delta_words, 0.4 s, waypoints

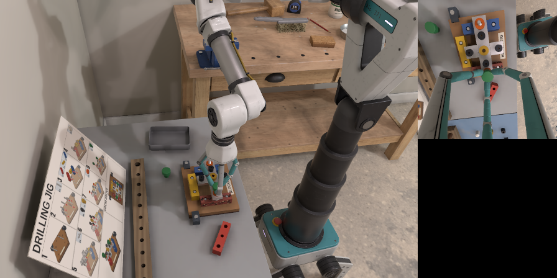R 69 842 626, 0 100 0, 88 0 -47, 22, tips 0 -17 198, 16 8 199, -16 9 199. Camera 944, 4 72 70, 100 -5 0

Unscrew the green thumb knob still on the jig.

R up 1 ccw 62 close 15t500523491i468483485m533482485
